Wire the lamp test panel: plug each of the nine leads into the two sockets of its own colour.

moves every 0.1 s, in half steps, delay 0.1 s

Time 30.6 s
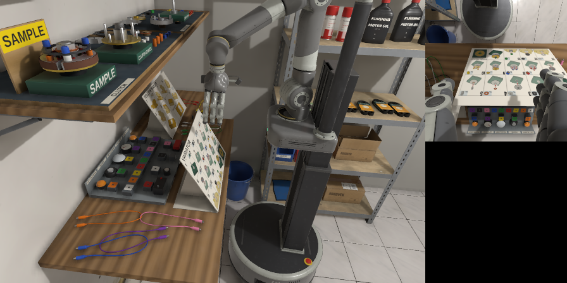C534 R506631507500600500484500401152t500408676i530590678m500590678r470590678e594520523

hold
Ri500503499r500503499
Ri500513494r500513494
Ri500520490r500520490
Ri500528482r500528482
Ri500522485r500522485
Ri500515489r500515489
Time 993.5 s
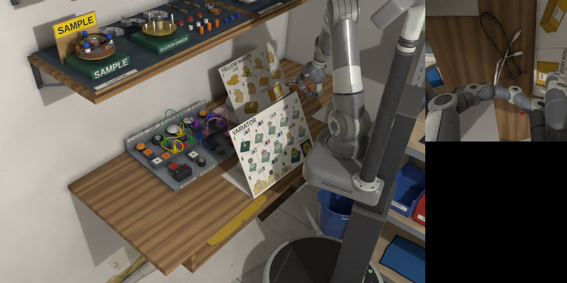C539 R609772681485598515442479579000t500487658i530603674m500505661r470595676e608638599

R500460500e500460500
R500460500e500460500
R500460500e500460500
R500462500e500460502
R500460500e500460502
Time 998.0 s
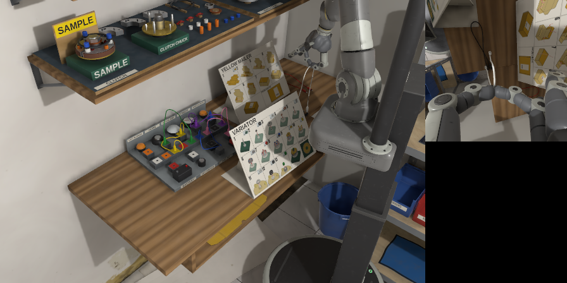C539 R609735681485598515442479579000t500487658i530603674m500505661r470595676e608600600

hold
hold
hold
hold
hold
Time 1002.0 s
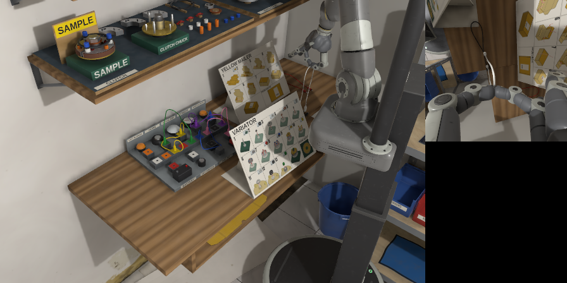C539 R609735681485598515442479579000t500487658i530603674m500505661r470595676e608600600

hold
hold
hold
hold
hold
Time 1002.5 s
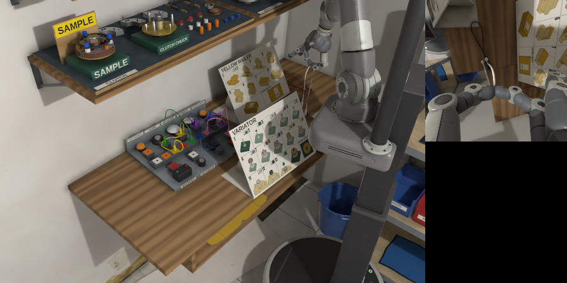C539 R609735681485598515442479579000t500487658i530603674m500505661r470595676e608600600

hold
hold
hold
hold
hold
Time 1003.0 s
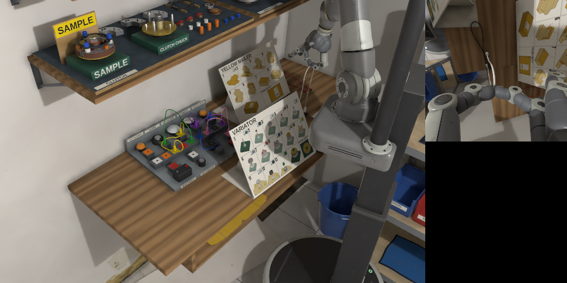C539 R609735681485598515442479579000t500487658i530603674m500505661r470595676e608600600

hold
hold
hold
hold
hold
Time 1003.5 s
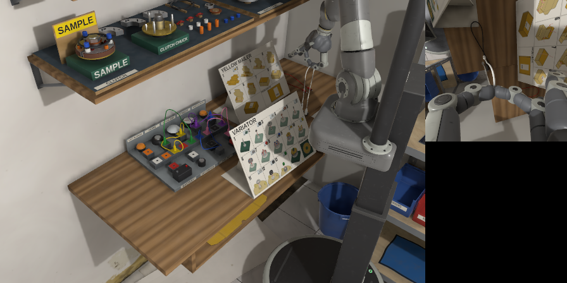C539 R609735681485598515442479579000t500487658i530603674m500505661r470595676e608600600

hold
hold
hold
hold
hold
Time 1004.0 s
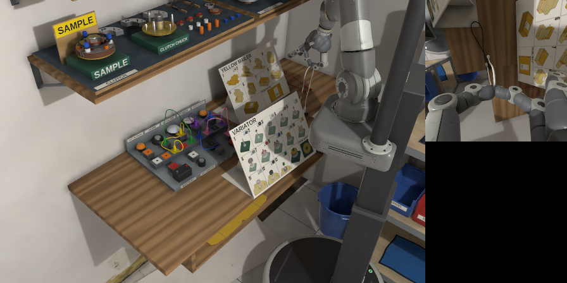C539 R609735681485598515442479579000t500487658i530603674m500505661r470595676e608600600

hold
hold
hold
hold
hold
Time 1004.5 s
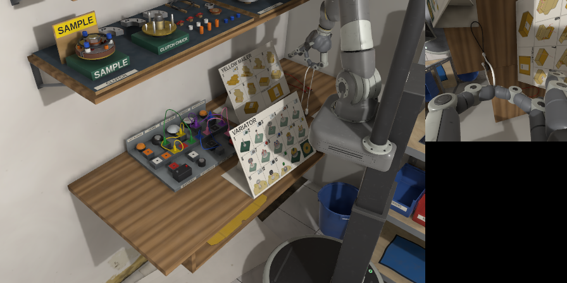C539 R609735681485598515442479579000t500487658i530603674m500505661r470595676e608600600

hold
hold
hold
hold
hold
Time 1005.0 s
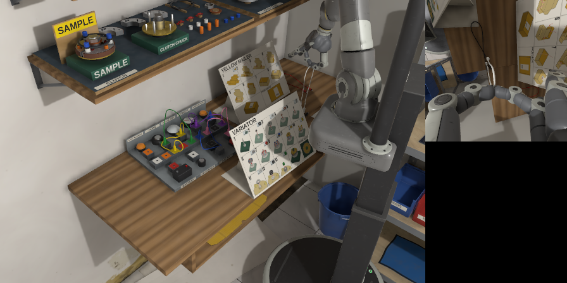C539 R609735681485598515442479579000t500487658i530603674m500505661r470595676e608600600

hold
hold
hold
hold
hold
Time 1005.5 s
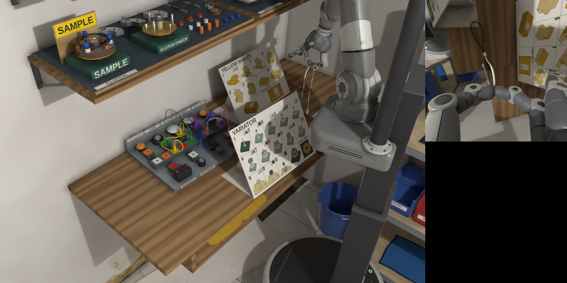C539 R609735681485598515442479579000t500487658i530603674m500505661r470595676e608600600

hold
hold
hold
hold
hold
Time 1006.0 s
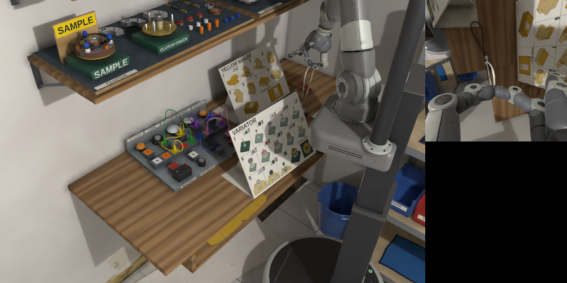C539 R609735681485598515442479579000t500487658i530603674m500505661r470595676e608600600

hold
hold
hold
hold
hold
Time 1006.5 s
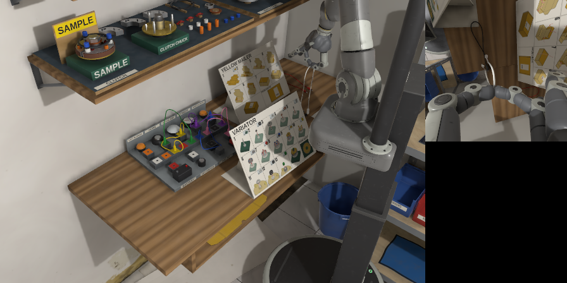C539 R609735681485598515442479579000t500487658i530603674m500505661r470595676e608600600

hold
hold
hold
hold
hold
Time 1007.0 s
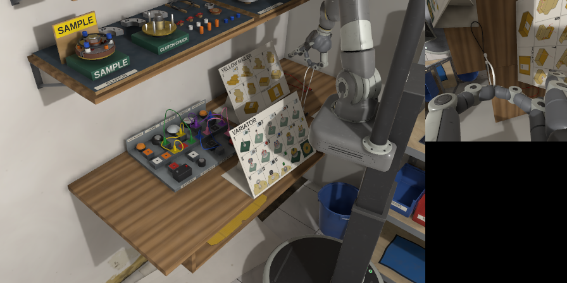C539 R609735681485598515442479579000t500487658i530603674m500505661r470595676e608600600

hold
hold
hold
hold
hold
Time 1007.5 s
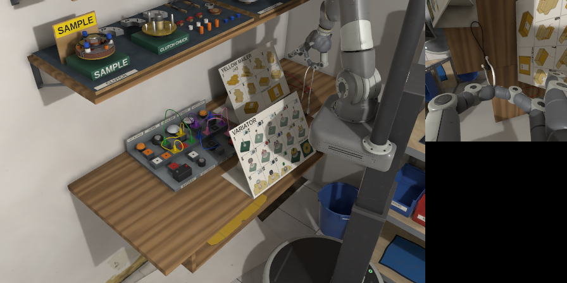C539 R609735681485598515442479579000t500487658i530603674m500505661r470595676e608600600

hold
hold
hold
hold
hold
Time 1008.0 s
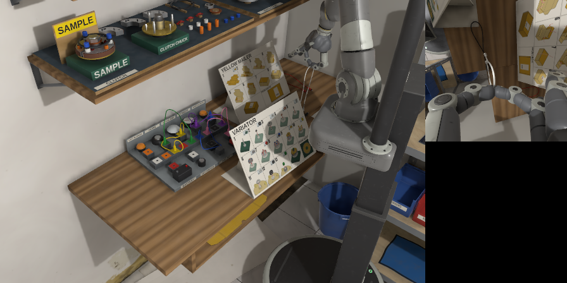C539 R609735681485598515442479579000t500487658i530603674m500505661r470595676e608600600

hold
hold
hold
hold
hold
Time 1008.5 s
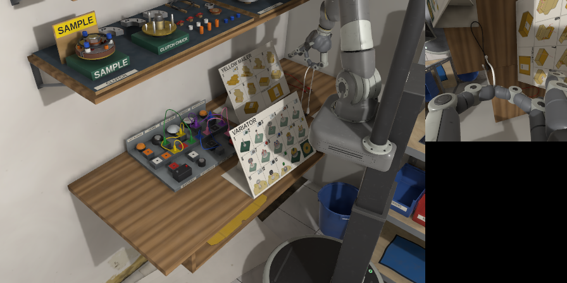C539 R609735681485598515442479579000t500487658i530603674m500505661r470595676e608600600

hold
hold
hold
hold
hold
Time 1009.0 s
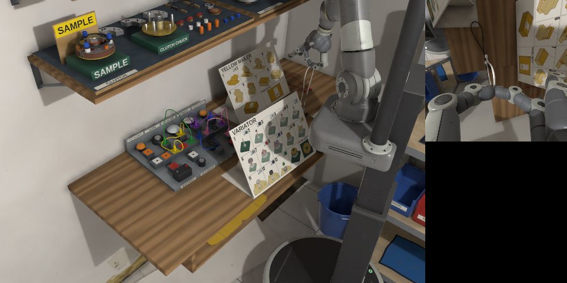C539 R609735681485598515442479579000t500487658i530603674m500505661r470595676e608600600

hold
hold
hold
hold
hold
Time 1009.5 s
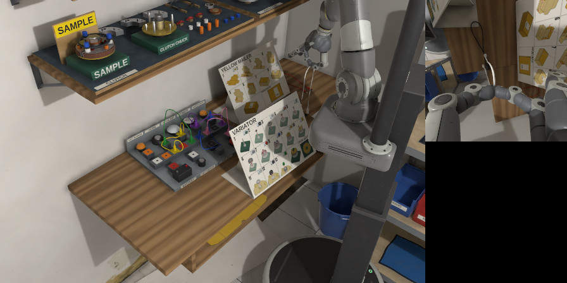C539 R609735681485598515442479579000t500487658i530603674m500505661r470595676e608600600

hold
hold
hold
hold
hold
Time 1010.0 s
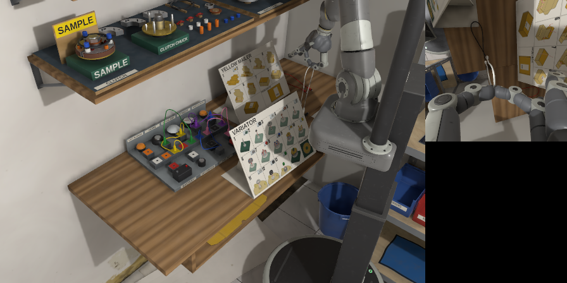C539 R609735681485598515442479579000t500487658i530603674m500505661r470595676e608600600

hold
hold
hold
hold
hold
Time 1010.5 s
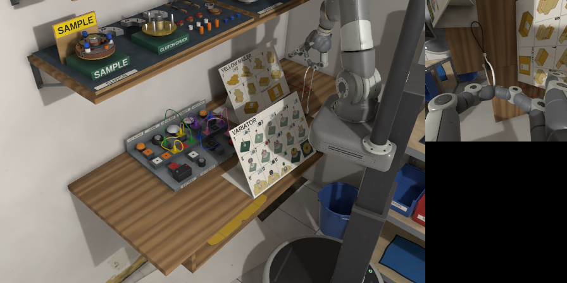C539 R609735681485598515442479579000t500487658i530603674m500505661r470595676e608600600

hold
hold
hold
hold
hold
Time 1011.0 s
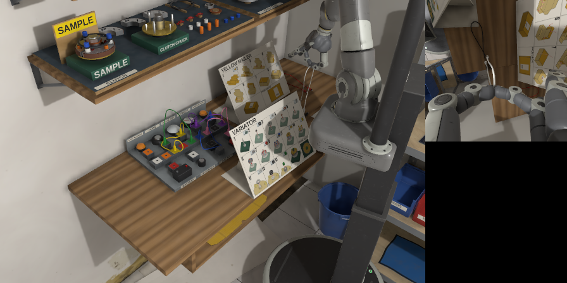C539 R609735681485598515442479579000t500487658i530603674m500505661r470595676e608600600

hold
hold
hold
hold
hold
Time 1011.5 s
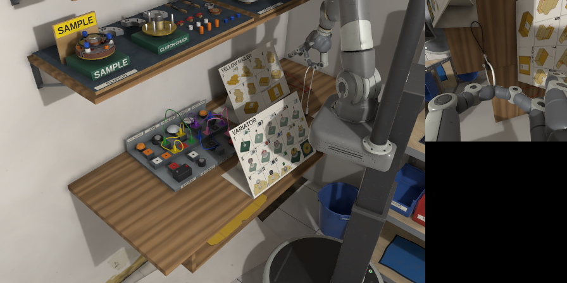C539 R609735681485598515442479579000t500487658i530603674m500505661r470595676e608600600

hold
hold
hold
hold
hold
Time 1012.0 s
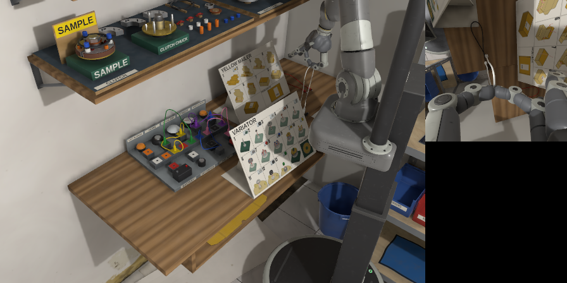C539 R609735681485598515442479579000t500487658i530603674m500505661r470595676e608600600

hold
hold
hold
hold
hold
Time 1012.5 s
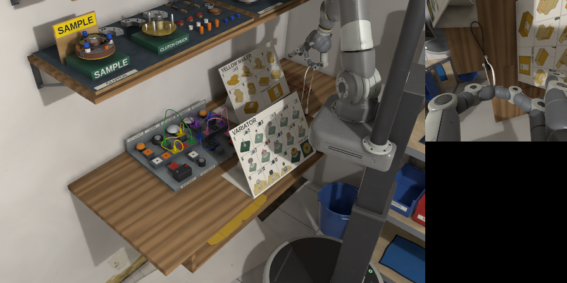C539 R609735681485598515442479579000t500487658i530603674m500505661r470595676e608600600

hold
R476500494502498502500
R448498488504494506500
R426498482506490508500
R412496478508490508500
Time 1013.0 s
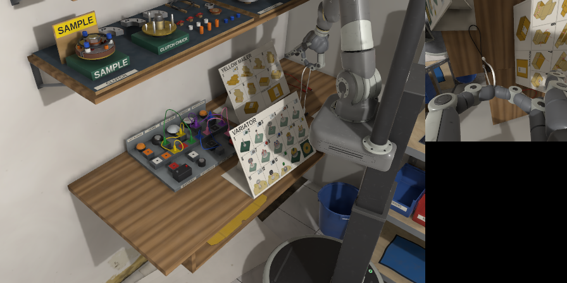C539 R604735680482597515441477577000t500487658i530603674m500505661r470595676e608599599

R406498472508490510500
R408498468508490510500
R412498460506490506500
R414498452504492504500
R416498444504494504500
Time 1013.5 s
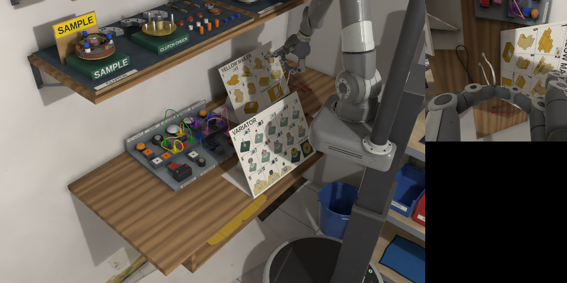C539 R579735672474594520436467569000t500487658i530603674m500505661r470595676e606596592

R424498440504496502500
R428498434502496502500
R428500432502496502500
R428500432502496500500
R428500430502496500500
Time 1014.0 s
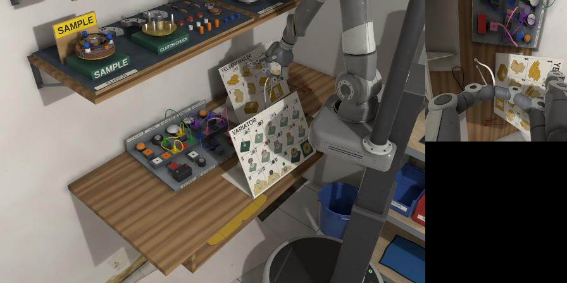C539 R555735652471593522433464565000t500487658i530603674m500505661r470595676e602593580

R428498430502496500500
R430498430502496500500
R430498432502498500500
R428500432502498500500e478500472
R428500430502496500500e478500476
